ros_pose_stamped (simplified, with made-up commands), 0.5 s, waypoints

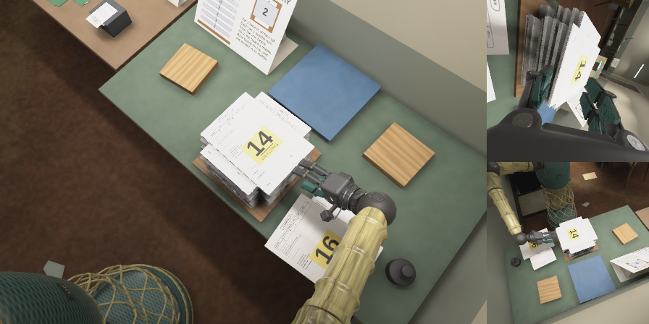R 874 -282 220, 0 84 -54, 0 54 84, 60. Base. Camera 568 -405 1160, 22 28 -93, 67 -74 -7
pose: {position: {x: 0.8743, y: -0.2817, z: 0.2200}, orientation: {x: 0.002, y: -0.878, z: -0.478, w: 0.000}}
gripper: {position: 0.0597}
base: {forward: 0.0000, left: 0.0000, turn_left: 0.000}

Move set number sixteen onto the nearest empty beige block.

pose: {position: {x: 0.7817, y: -0.3504, z: 0.2167}, orientation: {x: -0.240, y: -0.844, z: -0.460, w: -0.134}}
base: {forward: 0.0001, left: 0.0000, turn_left: 0.001}
